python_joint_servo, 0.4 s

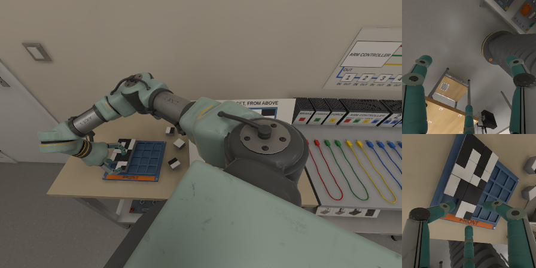R joints 78 23 -102 76 -141 113 -3, 533 -213 73, -10 -36 -93, -91 -35 23, 61, tips 0 -38 147, 33 19 146, -33 19 146. L joints -8 127 15 117 -82 93 -87, 354 385 407, 0 0 -100, 0 -100 0, 142, tips 0 82 147, 71 -41 147, -71 -41 147. Torso joints 489. Base. Head -62 50. Camera 63 -65 670, 30 -57 -77, -88 -48 0
right.servo_j([1.364, 0.394, -1.780, 1.327, -2.458, 1.965, -0.055])
right.gripper.move(0.061)
right.move_thumb(0.000, -0.038, 0.147)
right.move_index(0.033, 0.019, 0.146)
right.move_middle(-0.033, 0.019, 0.146)
left.servo_j([-0.133, 2.222, 0.257, 2.041, -1.437, 1.625, -1.523])
left.gripper.move(0.142)
left.move_thumb(0.000, 0.082, 0.147)
left.move_index(0.071, -0.041, 0.147)
left.move_middle(-0.071, -0.041, 0.147)
torso.move(0.489)
base.move(0.000, 0.000, 0.000)
head.move(-1.074, 0.874)

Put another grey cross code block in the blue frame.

right.servo_j([1.347, 0.743, -1.681, 1.597, -2.399, 1.815, -0.101])
left.servo_j([-0.131, 2.222, 0.257, 2.042, -1.437, 1.626, -1.522])
